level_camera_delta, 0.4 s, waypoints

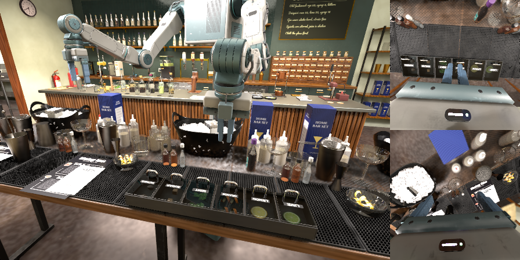R -494 94 877, 0 100 0, 79 0 -61, 110. L 84 201 497, 3 98 20, 97 2 -26, 12. Camera 407, 0 35 94, 100 -1 0

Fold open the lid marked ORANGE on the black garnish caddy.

R500500501500500500500 L479507489500497498500
